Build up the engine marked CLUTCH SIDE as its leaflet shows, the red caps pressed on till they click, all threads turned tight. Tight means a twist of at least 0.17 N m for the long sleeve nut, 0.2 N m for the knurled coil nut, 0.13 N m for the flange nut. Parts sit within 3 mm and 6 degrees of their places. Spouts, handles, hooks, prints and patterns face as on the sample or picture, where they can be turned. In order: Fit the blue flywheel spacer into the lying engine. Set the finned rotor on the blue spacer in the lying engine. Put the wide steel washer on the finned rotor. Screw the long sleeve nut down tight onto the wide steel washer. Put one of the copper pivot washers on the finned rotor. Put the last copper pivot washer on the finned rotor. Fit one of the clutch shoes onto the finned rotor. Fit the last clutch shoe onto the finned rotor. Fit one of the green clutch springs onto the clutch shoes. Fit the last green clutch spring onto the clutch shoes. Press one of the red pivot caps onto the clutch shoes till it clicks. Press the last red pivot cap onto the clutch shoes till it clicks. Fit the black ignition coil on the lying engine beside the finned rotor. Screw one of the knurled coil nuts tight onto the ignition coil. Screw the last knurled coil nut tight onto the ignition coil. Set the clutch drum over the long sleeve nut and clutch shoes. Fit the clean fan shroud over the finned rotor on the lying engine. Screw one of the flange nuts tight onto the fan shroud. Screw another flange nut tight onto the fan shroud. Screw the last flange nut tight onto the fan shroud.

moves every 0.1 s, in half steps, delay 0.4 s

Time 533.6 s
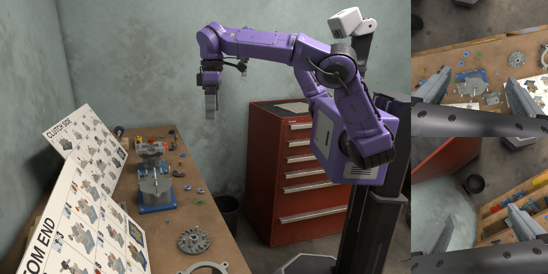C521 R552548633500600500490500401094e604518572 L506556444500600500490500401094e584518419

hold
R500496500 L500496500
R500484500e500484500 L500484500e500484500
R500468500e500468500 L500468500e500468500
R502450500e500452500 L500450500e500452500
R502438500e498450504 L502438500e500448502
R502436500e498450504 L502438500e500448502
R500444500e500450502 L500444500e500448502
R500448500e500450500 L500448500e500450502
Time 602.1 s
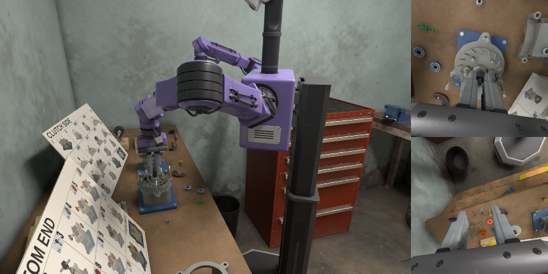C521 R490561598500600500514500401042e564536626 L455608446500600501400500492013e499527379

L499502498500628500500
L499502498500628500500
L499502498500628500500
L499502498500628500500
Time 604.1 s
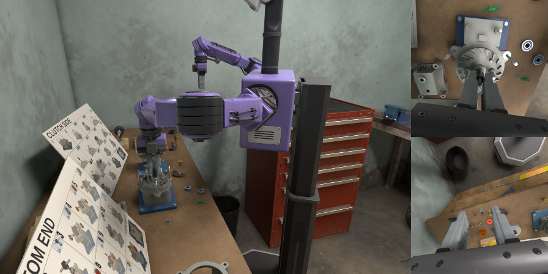C521 R490561597500600500514500401042e563536626 L455608445500600500598500519013e499538375

L500498500500456500500
L500498500500414500500
L500500500500384500500
L500500500500374500500e499496502
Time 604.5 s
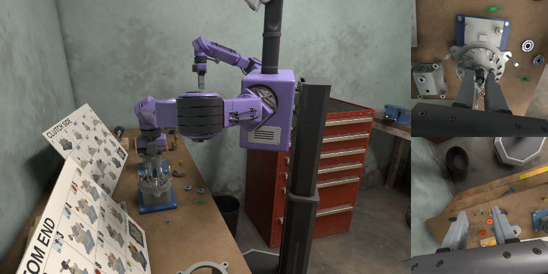C521 R490561597500600500514500401042e564536626 L455608445500600500598500520021e499538375

L502500499500372500500
L500500500500372500500
L500500500500372500500
L500500500500372500500
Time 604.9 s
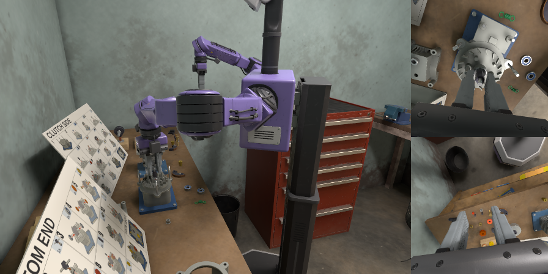C521 R490561597500600500514500401042e564536626 L455608445500600500576500565021e499536376

L500498500500372500500
L500498500500372500500
L500500500500372500500e498486507
L500500500500370500500
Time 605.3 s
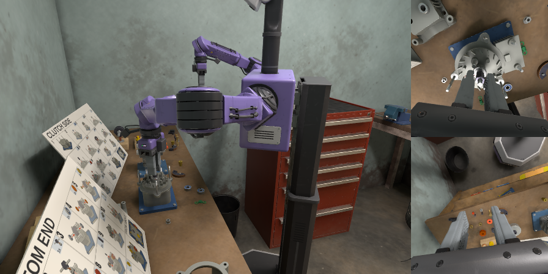C521 R490561597500600500514500401042e564536626 L455608445500600500508500600021e499535376

L500500500500370500500
L500498500500372500500
L502500499499372498500e499474511
L502500499499372498500
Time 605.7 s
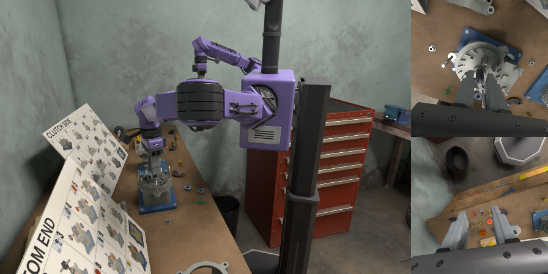C521 R490561597500600500514500401042e564536626 L455608445500600500436500576021e499532377

L500500500500372500500
L500498500500372500500e500464516
L500498500500372500500e500466516
L500500500500372500500
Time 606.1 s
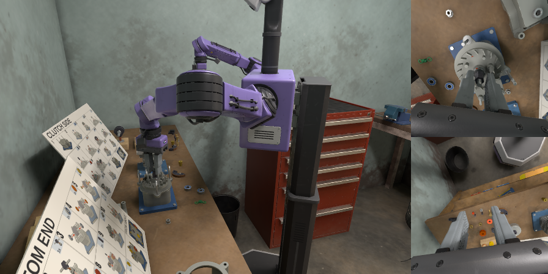C521 R490561597500600500514500401042e564536626 L455608445500600500400500508021e499527379

L500500500500372500500e500458523
L500500500500372500500
L500500500500372500500e503454528
L500498500500372500500
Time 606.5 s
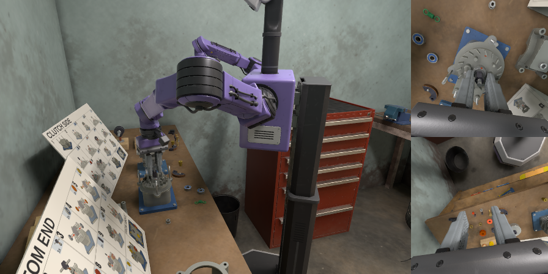C521 R490561597500600500514500401042e564536626 L455608445500600500424500435021e499520382

L500500500500372500500e503450541
L500498500500372500500
L500500500500372500500e505448548
L500498500500372500500
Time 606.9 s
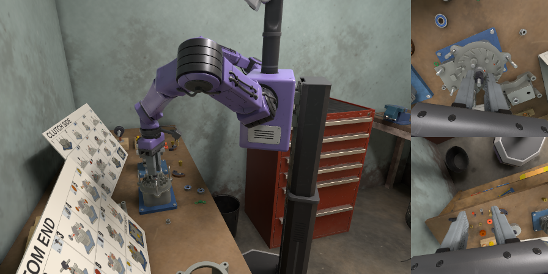C521 R490561597500600500514500401042e564536626 L455608445500600500492500400021e499512387

L500500500500372500500e507450556
L500500500500372500500
L500500500501372502500e507454564
L500498500501378502500
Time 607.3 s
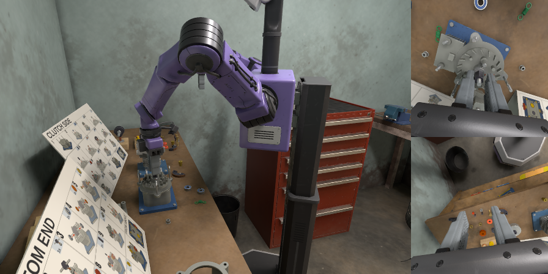C521 R490561597500600500514500401042e564536626 L455608445500600500557500418021e500504394

L500498500500416500500e507468556
L500498500500458500500
L500500500
hold
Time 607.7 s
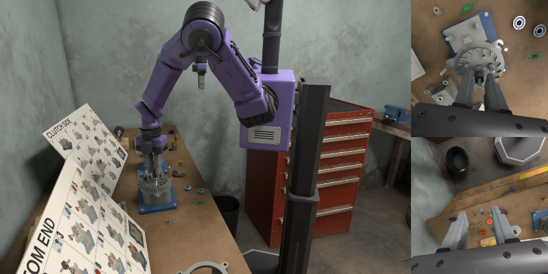C521 R490561597500600500514500401042e564536626 L455608445500600500600500492021e501493408

hold
L500500500500500500479
hold
hold
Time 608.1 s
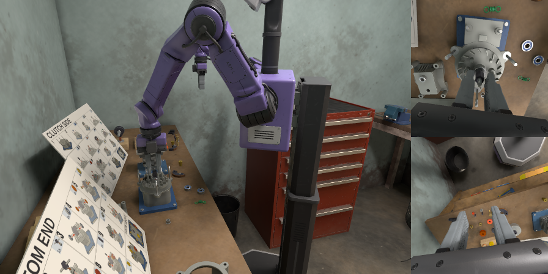C521 R490561598500600500514500401042e564536626 L455608446500600500598500520021e502491413

hold
hold
hold
L500500500500544500500
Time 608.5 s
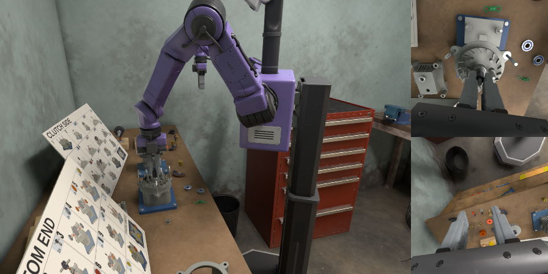C521 R490561597500600500514500401042e564536626 L455608445500600500598500520013e502491413

L500500500500588500500e496528445
L500500500500620500500
L500500500502628499500e491550422
L500500500502628499500e492554425
L502500499500628500500
L502500499500628500500e496558437
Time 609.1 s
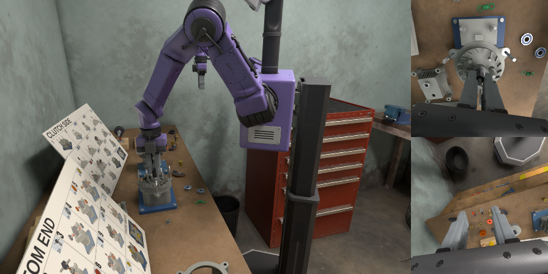C521 R490561598500600500514500401042e564536626 L455608445500600500600500498013e502493409

L502500499500628500500
L502500499500628500500e496562447
L502500499499628498500
L502500499499628498500e497558457
